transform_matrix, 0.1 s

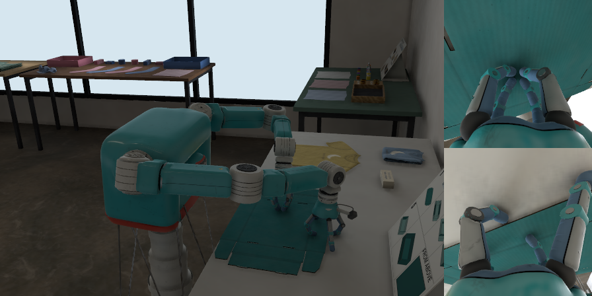R 566 -29 1, -6 -3 -100, -94 -34 6, 43, tips 0 -28 111, 95 0 110, 0 28 111, -97 0 108. L 409 97 18, 0 -34 -94, 71 -66 24, 13, tips 0 13 123, 13 0 123, 0 -13 123, -13 0 123. Base. Camera 638 -1295 781, -28 89 -35, 96 28 -4
right matrix: 0.337 -0.940 -0.056 0.566 -0.941 -0.336 -0.035 -0.029 0.014 0.065 -0.998 0.001; gripper: 0.043; thumb: 0.000 -0.028 0.111; index: 0.095 0.000 0.110; middle: 0.000 0.028 0.111; ring: -0.097 0.000 0.108
left matrix: 0.703 0.711 0.003 0.409 0.668 -0.660 -0.343 0.097 -0.242 0.243 -0.939 0.018; gripper: 0.013; thumb: 0.000 0.013 0.123; index: 0.013 0.000 0.123; middle: 0.000 -0.013 0.123; ring: -0.013 0.000 0.123
base: 0.000 0.000 0.000

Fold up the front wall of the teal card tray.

right matrix: 0.337 -0.940 -0.057 0.567 -0.941 -0.335 -0.035 -0.029 0.014 0.066 -0.998 -0.001; index: 0.097 0.000 0.109; ring: -0.097 0.000 0.109
left matrix: 0.701 0.713 -0.004 0.408 0.669 -0.661 -0.340 0.098 -0.245 0.236 -0.940 0.010; gripper: 0.027; index: 0.026 0.000 0.128; middle: 0.000 -0.027 0.128; ring: -0.013 0.000 0.124
